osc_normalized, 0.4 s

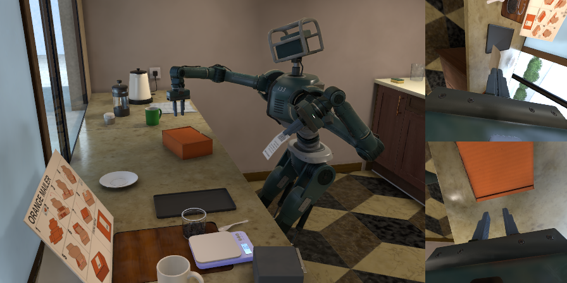R 578 -164 144, 0 3 -100, 96 29 0, 28. L 277 511 241, 78 -6 -62, 62 -5 78, 0. Base. Camera 821 1743 692, -20 -92 -34, -98 21 0

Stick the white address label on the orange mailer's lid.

[0.234, 0.017, -0.046, -0.025, 0.006, 0.000, 0.50, 0.437, -0.260, -0.023, 0.000, -0.003, 0.091, 0.96, 0.000, 0.000, 0.000]
